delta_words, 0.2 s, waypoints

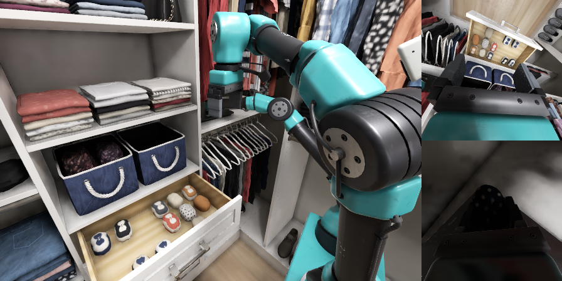R 2 315 1239, -1 44 90, 99 14 -6, 51. L 43 162 534, 0 100 0, -60 0 -80, 94. Camera 1572, 0 45 89, 100 0 0

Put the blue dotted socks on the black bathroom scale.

R left 29 down 1 near 7 ccw 6 tipright 3 close 3 L right 0
